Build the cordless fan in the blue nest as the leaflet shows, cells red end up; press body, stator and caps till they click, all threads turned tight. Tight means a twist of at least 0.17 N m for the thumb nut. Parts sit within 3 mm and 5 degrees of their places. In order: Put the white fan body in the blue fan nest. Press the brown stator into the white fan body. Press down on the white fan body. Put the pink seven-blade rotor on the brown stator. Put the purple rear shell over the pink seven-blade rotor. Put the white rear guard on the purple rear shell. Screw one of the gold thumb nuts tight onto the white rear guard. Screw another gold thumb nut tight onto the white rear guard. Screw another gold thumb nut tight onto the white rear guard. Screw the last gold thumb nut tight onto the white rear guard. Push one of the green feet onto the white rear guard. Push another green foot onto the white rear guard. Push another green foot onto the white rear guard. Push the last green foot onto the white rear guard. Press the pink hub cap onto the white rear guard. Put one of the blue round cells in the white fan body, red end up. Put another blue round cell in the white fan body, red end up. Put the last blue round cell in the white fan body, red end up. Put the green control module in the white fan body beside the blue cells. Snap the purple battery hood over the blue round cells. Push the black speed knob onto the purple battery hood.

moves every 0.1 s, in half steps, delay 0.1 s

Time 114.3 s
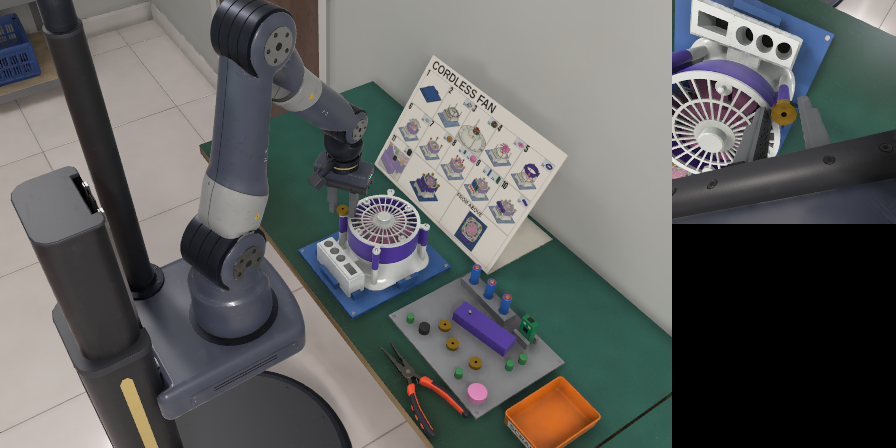C546 R508755502501600501401501515031e474629462

R498500499500386500500
R500500500500386500500
R501498498500386500500
R501500498500394500469
R501500498500434500500
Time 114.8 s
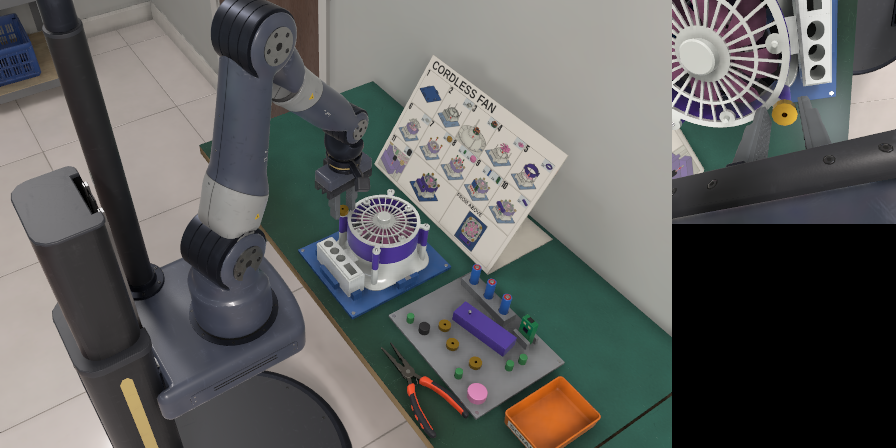C546 R508755502500600500439501421030e474629463

R500500500500476500500
R500498500
R500498500500508500500
R500498500500548500500
R500498500500590500500
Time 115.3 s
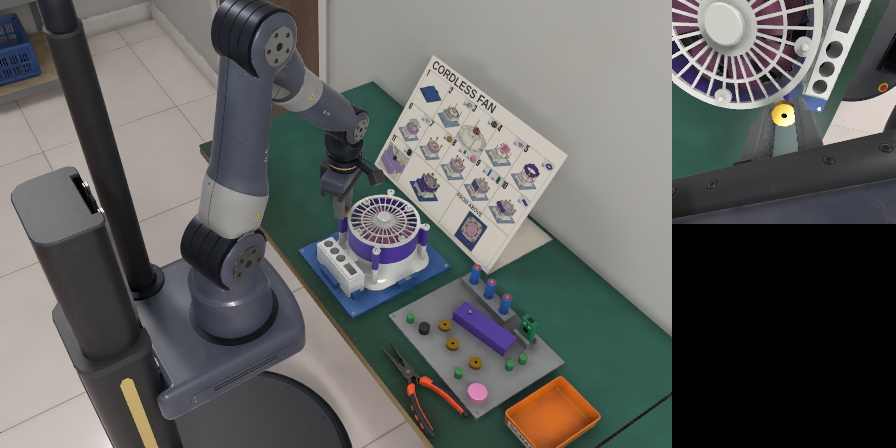C546 R508755502500600500450500413022e474629463

R500498500500610500500
R500498500500614500500
R500498500500614500500
R500498500500614500500
R500498500500614500500
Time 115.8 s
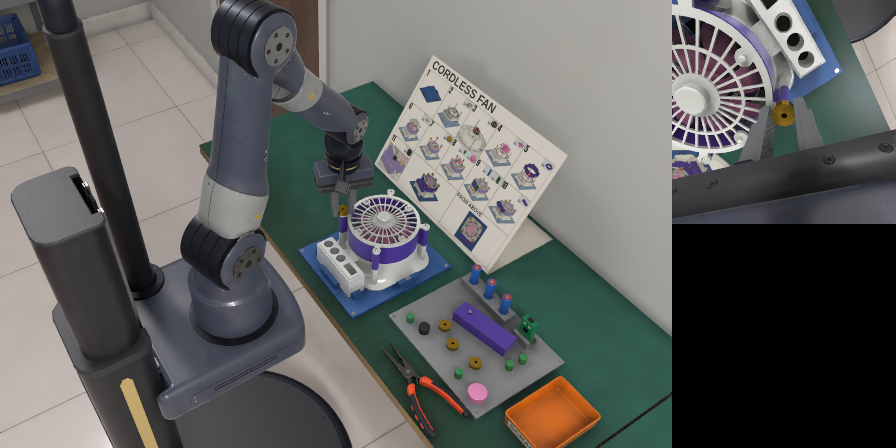C546 R508755502500600501400500497022e474629462

R500498500500612500500
R501498498500614500500
R501498498500614500500
R501498498500612500500
R501498498500612500500
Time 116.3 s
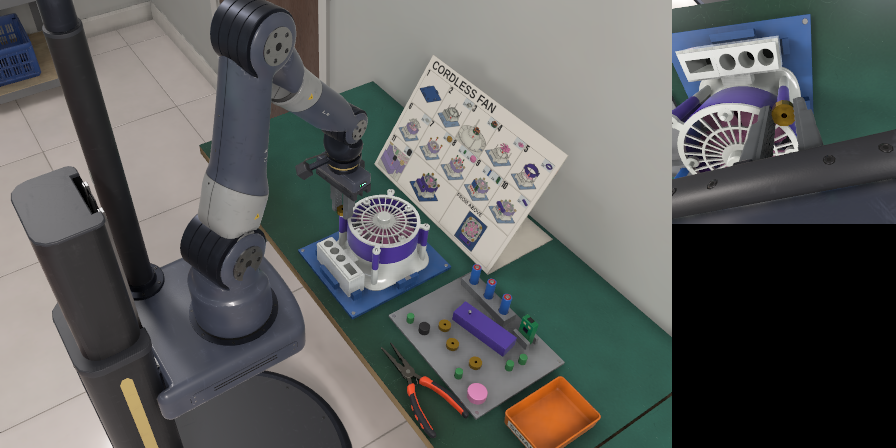C546 R508755502501600501450500586022e474629462

R501498498500614500500
R501498498500610500500
R501498498500596500500
R501498498500582500500
R501498498500576500500
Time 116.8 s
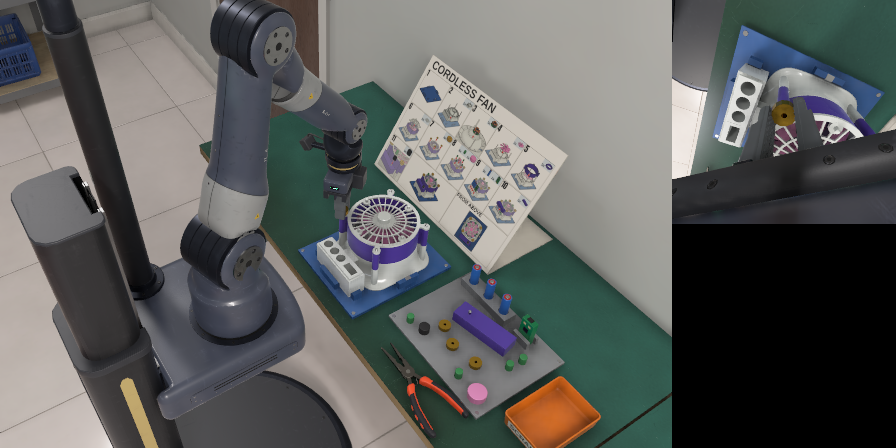C546 R508755502501600500544499590022e474629463

R501498498500570500500
R501498498500544500500
hold
R501498498500504500500
hold
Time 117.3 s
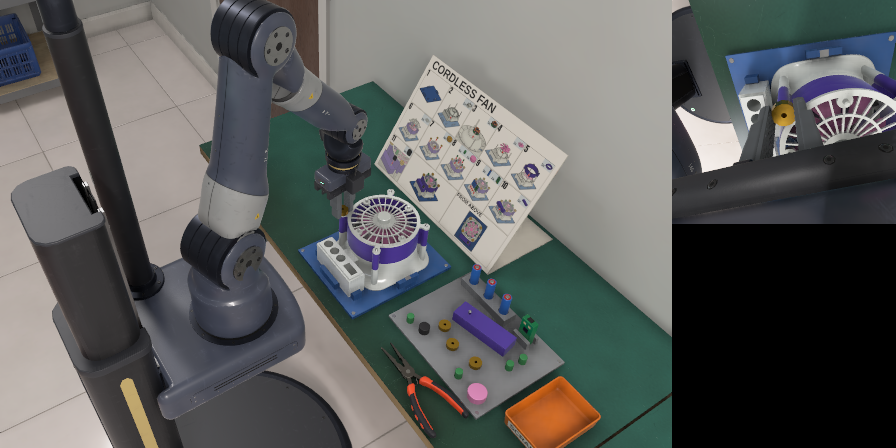C546 R508755502501600500575499566022e474629463

R501498498500502500510
R501498498500502500508
hold
R498500499
hold
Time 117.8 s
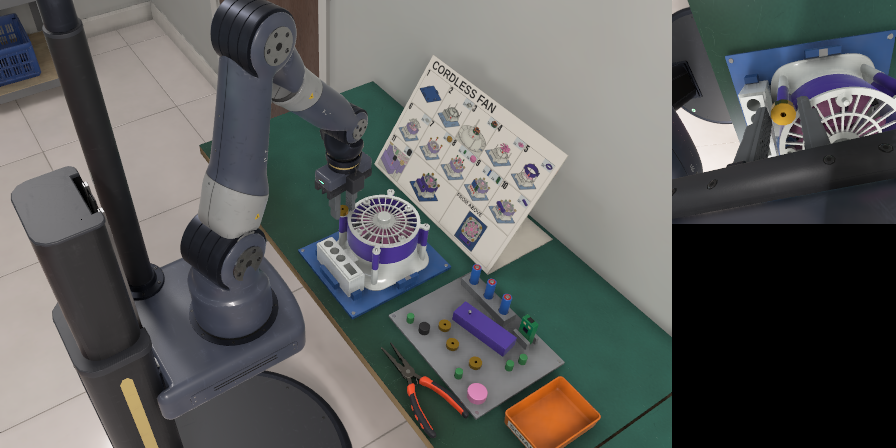C546 R508755502501600500576499566030e474629463

hold
hold
R499488497
R502476497500500500504
R511466486
R523466472500492500500
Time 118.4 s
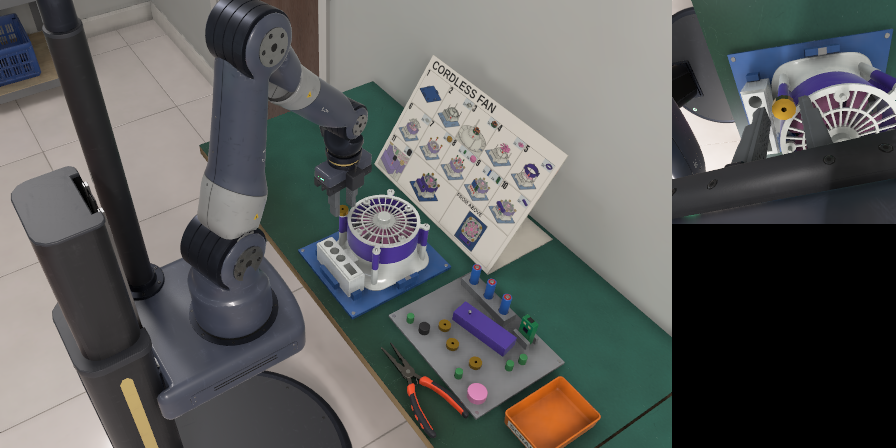C546 R509751501501600500576499565034e471628459

R534476458500462500500
R542490446500430500500
R552498434500416500500
R561500425500414500500
R565506423500418500500
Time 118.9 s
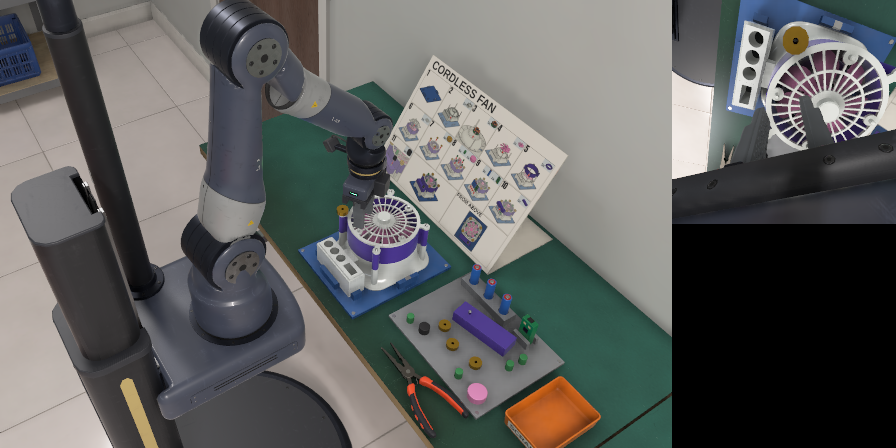C546 R521747485501600501526499597034e473627453

R566510421498422499500
R566516421498428499500
R565522423498434499500
R561528428499430497500
R557532430499420497500
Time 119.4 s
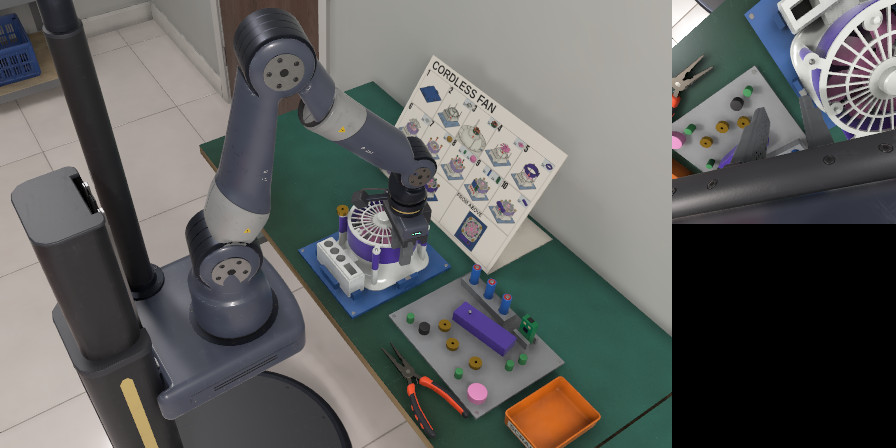C546 R539752464500600501459499591034e485630449

R556538432498420499500
R556542432498424499500
R557544430498424499500
R555542433499426497500
R547538442499430497500
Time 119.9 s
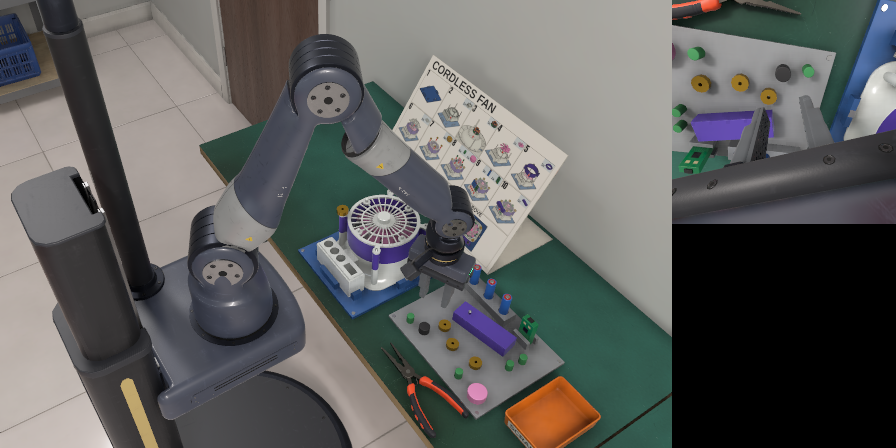C546 R554763445500600501409500541034e502638443

R537532455498440499500
R530530465498464499500
R521526475
R509516487
hold
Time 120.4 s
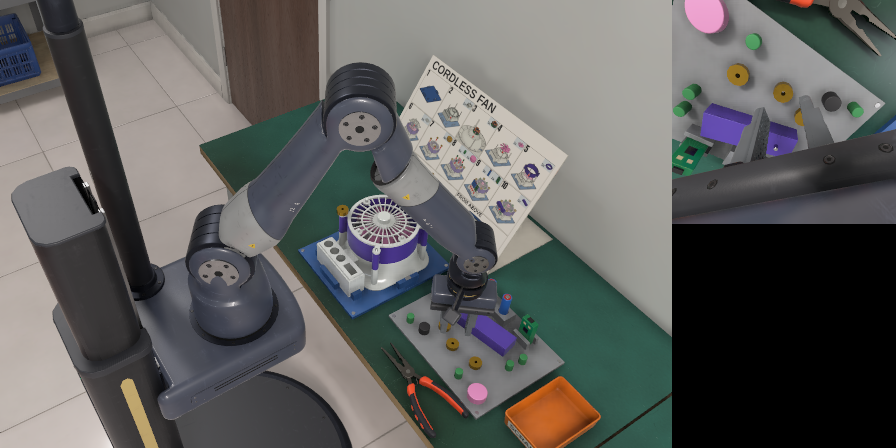C546 R561771437501600500401500513034e511644439

R500500500500500500500
hold
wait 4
R497498501
hold
hold
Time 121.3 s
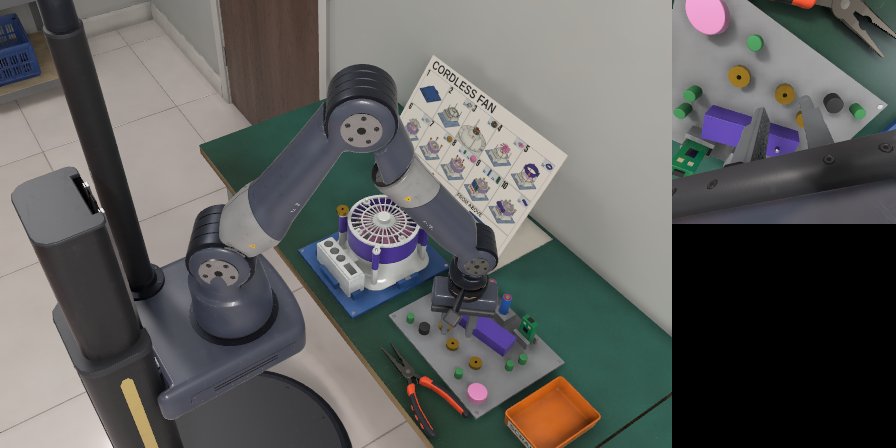C546 R561771437500600500401500513034e511644439

R498500499
hold
R498508499500498500500
R498524499500494500500
R497534498500492500500
R497536498
R498534499
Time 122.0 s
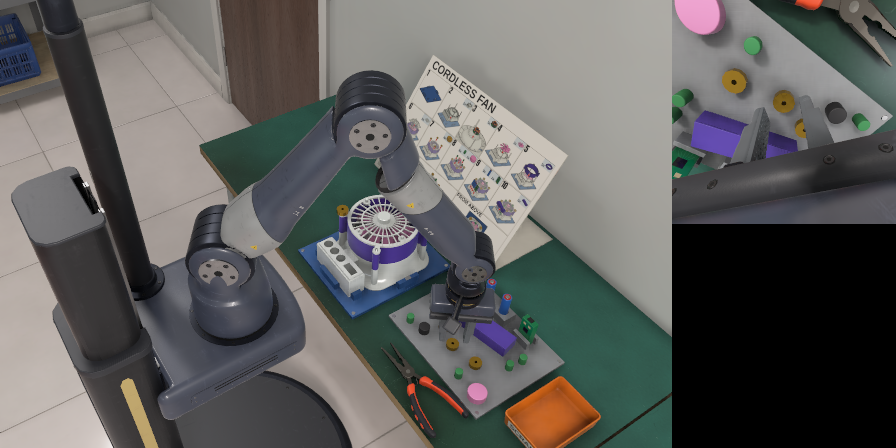C546 R560778437500600500400500509034e515647439

R500530500
R500520500
R498508499
hold
hold
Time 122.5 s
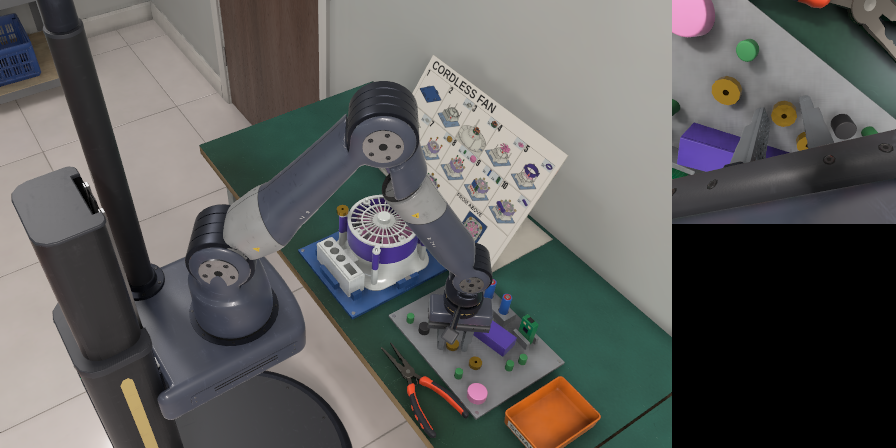C546 R560782436500600500400500509034e519650439

R500498500500498500466
hold
hold
hold
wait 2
R497488501
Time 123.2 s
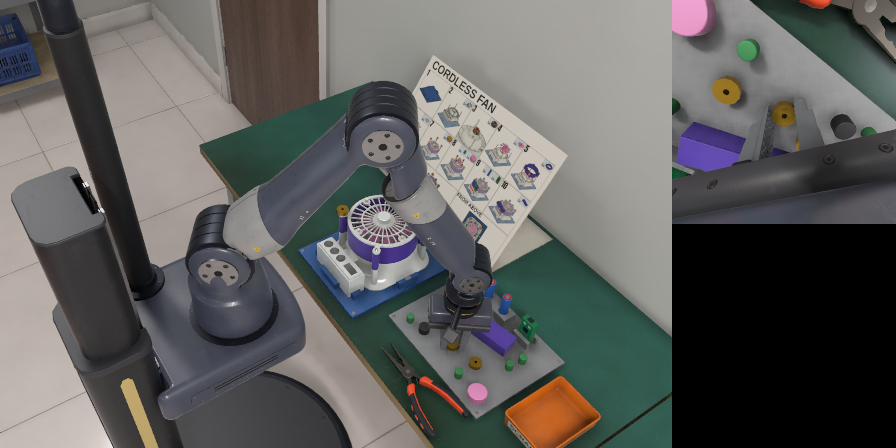C546 R560782436500600500400500508024e519650439

R499474502
R496456509
R493442522500496500500
R488444537500474500500
R481450555500448500500
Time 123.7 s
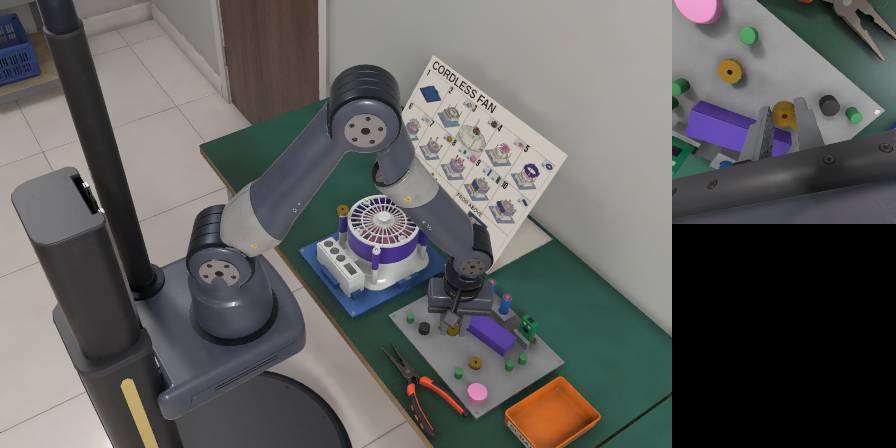C546 R559771441501600500400501500024e510643442

R475452572500436500500
R471450586501432498500
R467450591500430500500
R468450589502428501500
R472452587502422501500
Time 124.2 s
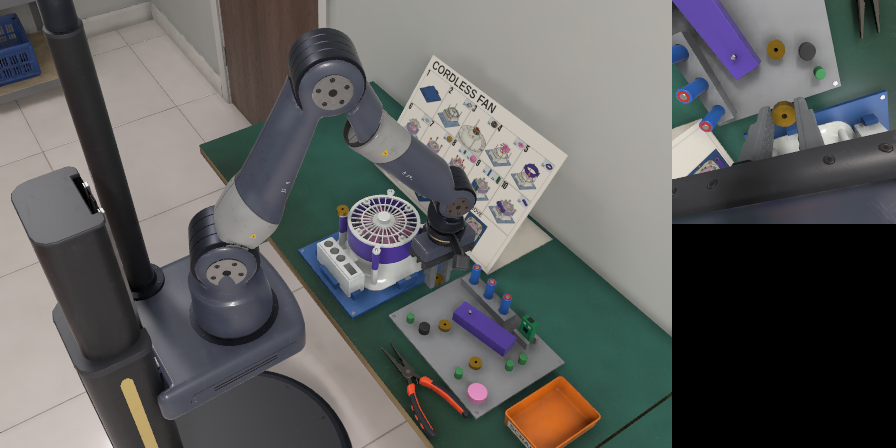C546 R551757464501600500420500440024e496635451

R474454584502422501500
R472458587502438501500
R469464592502450501500
R469472592500442500500
R469478592502426501500
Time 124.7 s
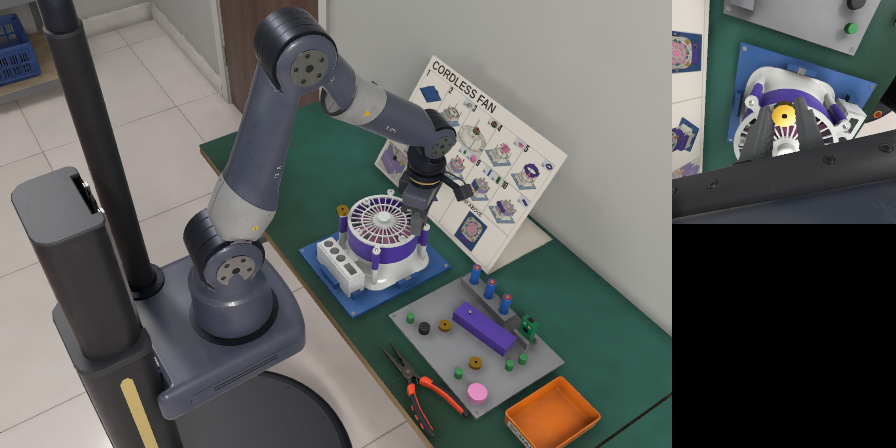C546 R543747489501600499470500405024e487632459

R468482596502420501500
R468484596503420499500
R471488586502420501500
R478492567502426501500
R482498553502454501500
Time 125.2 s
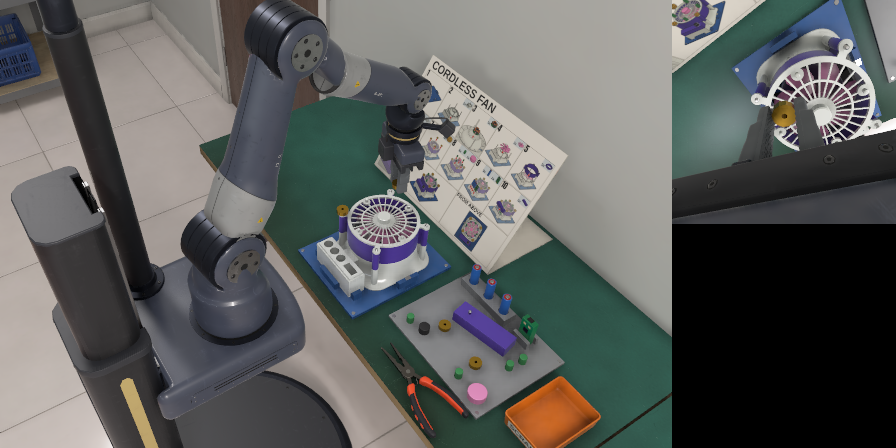C546 R535743513500600500543500410024e485634468

R487504539
R493504522
R498502506501500498500
hold
hold
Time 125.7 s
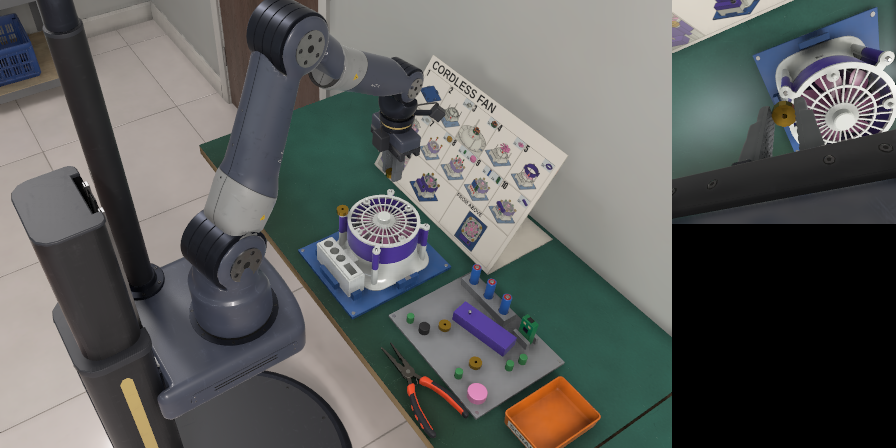C546 R534744518501600500549500413024e485635471

hold
hold
R501498498
R502498497
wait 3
R499520497
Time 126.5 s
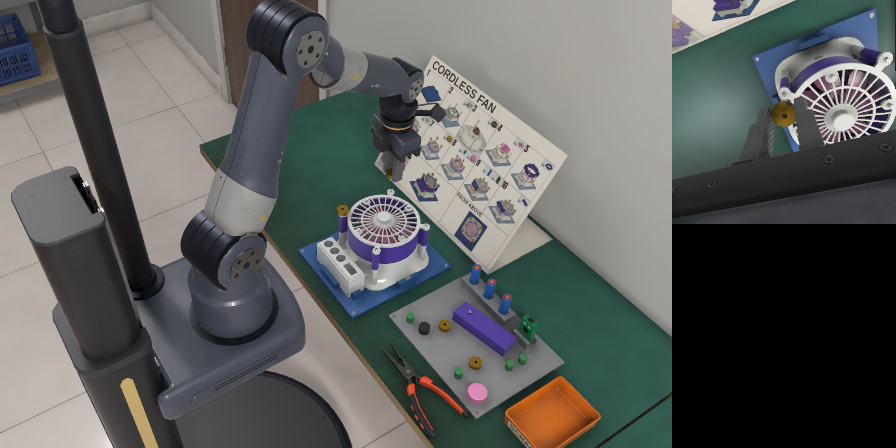C546 R534744518501600500549500413024e485635470

R499538497
R501538498
R501528498
R499524497
R499518497
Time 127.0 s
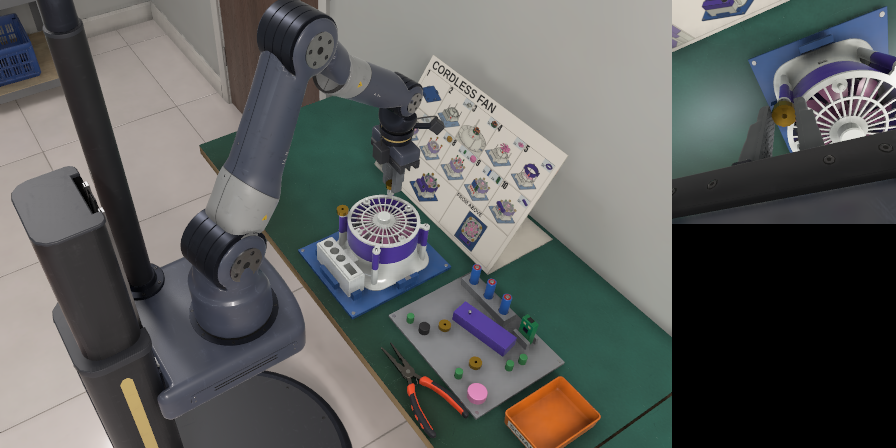C546 R534753518501600500549500413024e489637474

hold
R499502497
hold
hold
R499500497500550500500
R499500497500598500500
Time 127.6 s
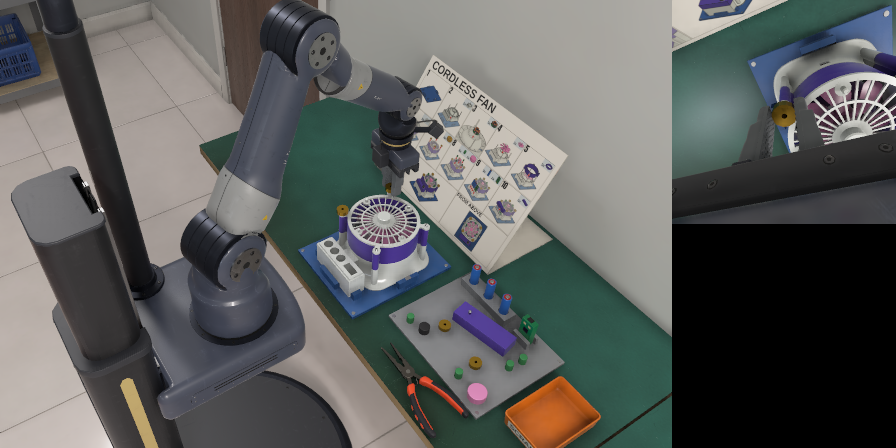C546 R534754518501600501536500407024e489638474

R499500497499616502500
R499500497499616502500
R499500497500616500500
R499500497500620500500
R499500497500618500500
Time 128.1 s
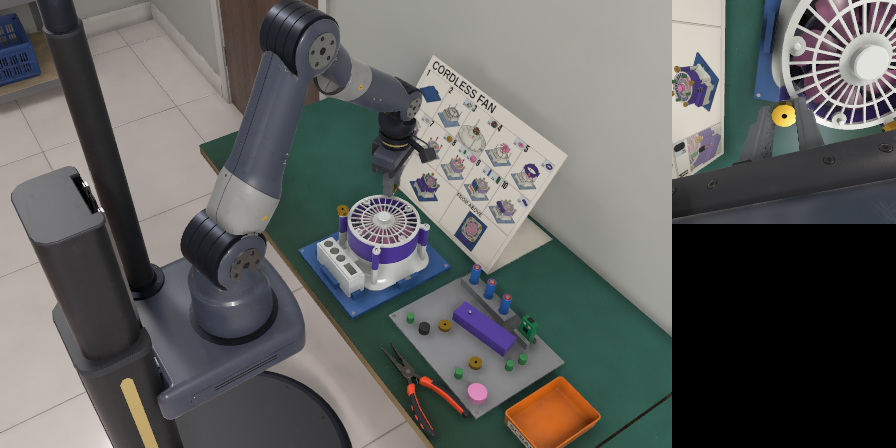C546 R534754518501600501433501426023e489638474

R501500498500618500500
R500500500499616502500
R500500500500616500500
R500500500500618500500
R500500500500618500500
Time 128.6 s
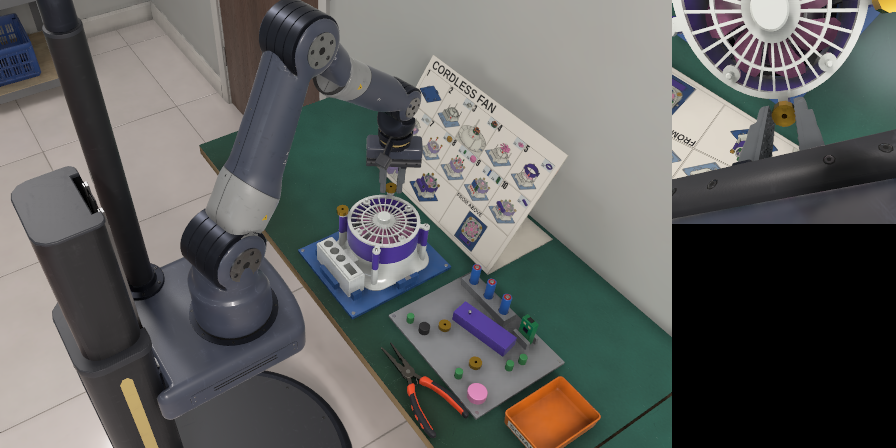C546 R534754518501600500404501527023e489638474

R501500498500616500500
R501500498500616500500
R503500499500618500500
R503500499500618500500
R503500499500618500500
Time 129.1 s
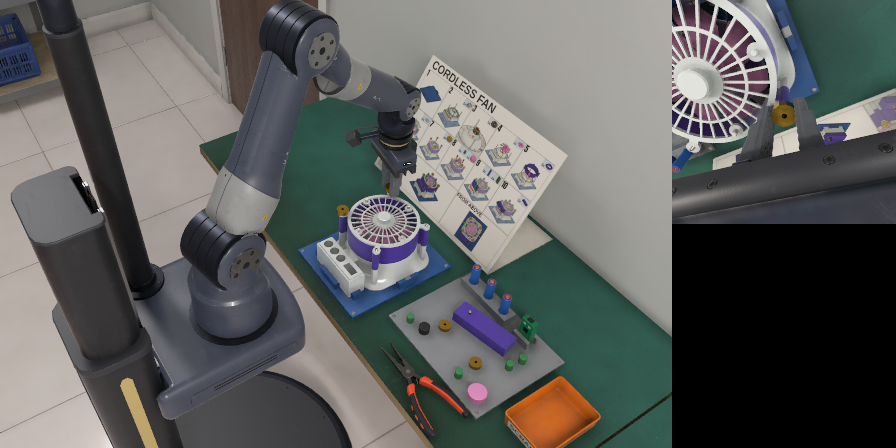C546 R534754518500600500481500598023e489638475

R503500499501616498500
R503500499500618500500
R502500497500616500500
R502500497498618499500
R502500497498616499500
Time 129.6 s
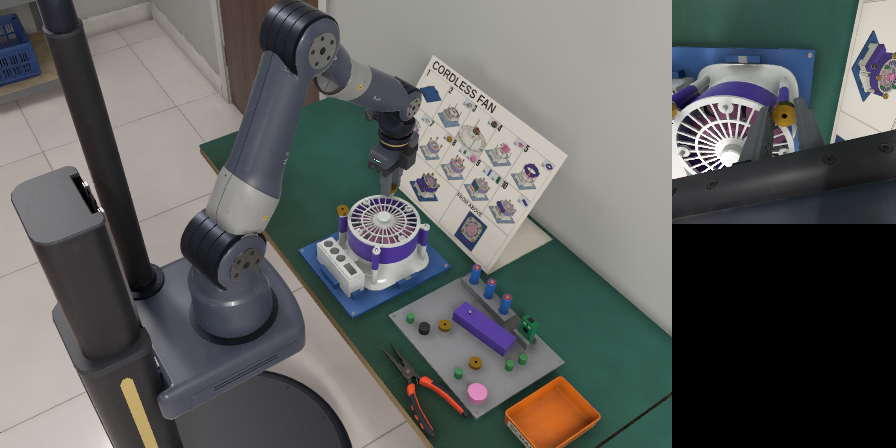C546 R534754518500600500580500561023e489638475

R502500497498616499500
R502500497500618500500
R502500497500618500500
R502500497500610500500
R500500496500568500500
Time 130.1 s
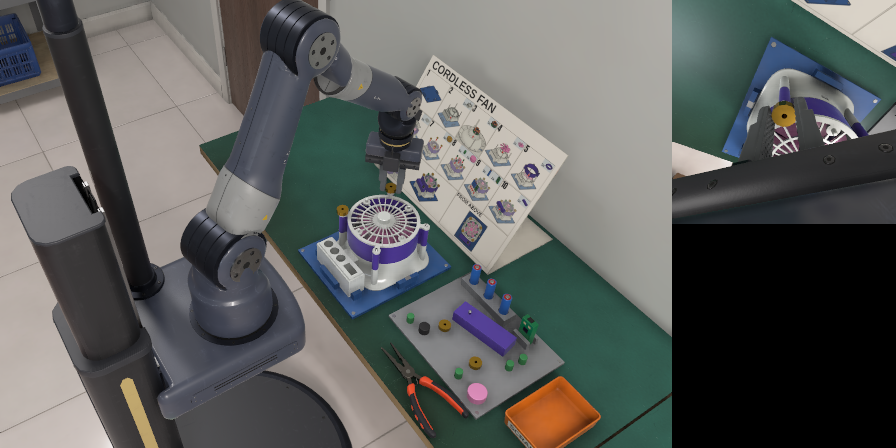C546 R534754518501600501591500458023e489638475

hold
hold
hold
R499500497500500500510
R499500497500500500508
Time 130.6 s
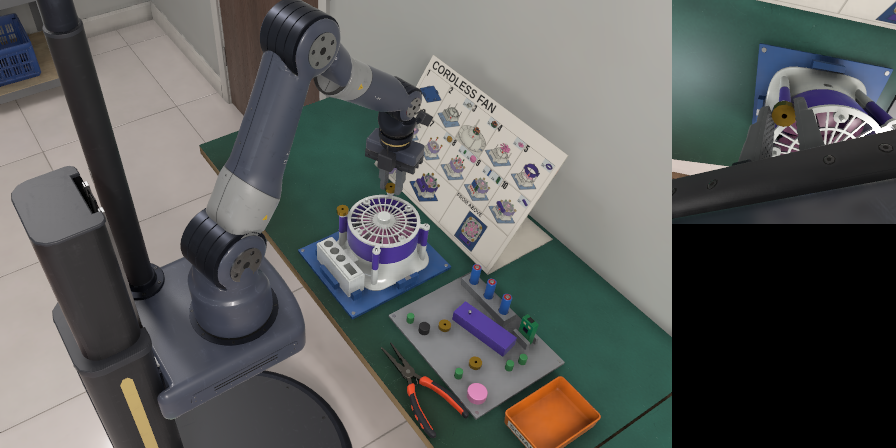C546 R534754518501600501586500449029e489638475

hold
hold
R501498498500472500500
R499498497500426500500
R499500497500394500500
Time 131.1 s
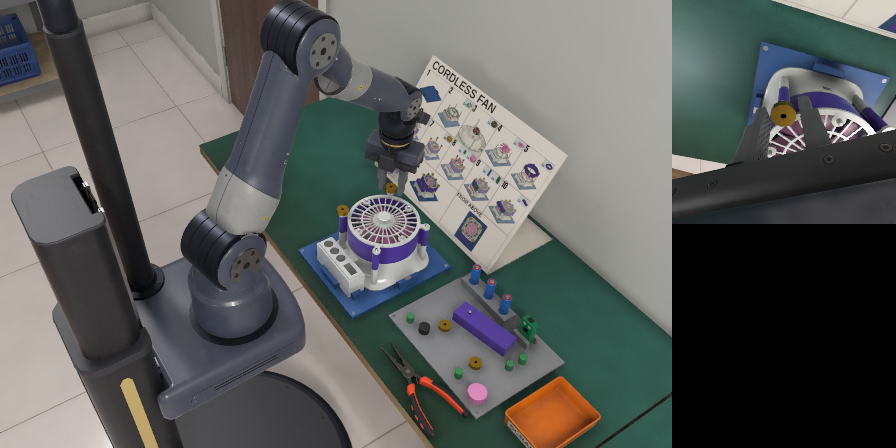C546 R534754518500600500596500472031e489638475

R499500497500384500500
R499500497500382500500
R499498497500382500500
R498498499500382500500
R500498500500384500500
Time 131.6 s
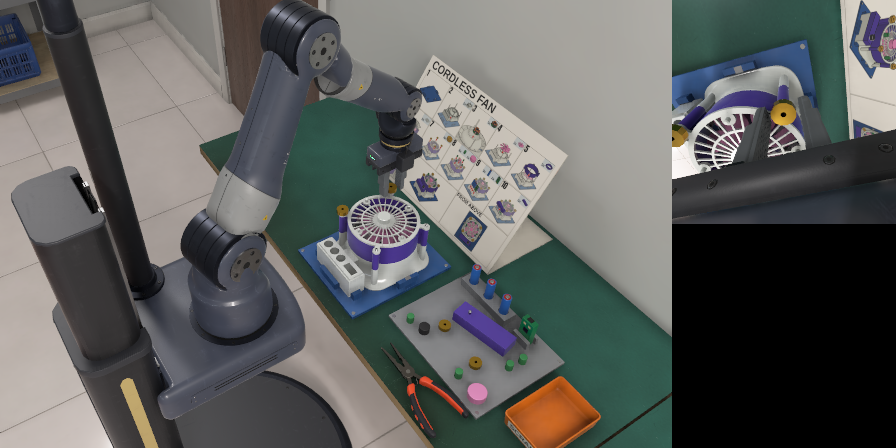C546 R534754518501600500568500573031e489638475

R501498498500382500500
R499500497502382501500
R499500497502384501500
R500498500500384500500
R500498500500384500500
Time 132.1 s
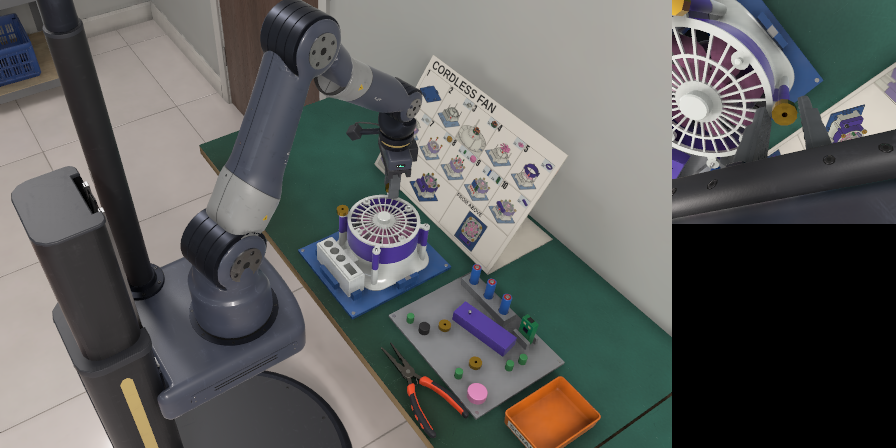C546 R534754518501600500465500594031e489638475

R499500497500384500500
R499500497500382500500
R498498499500382500500
R498498499500382500500
R499498497501384498500
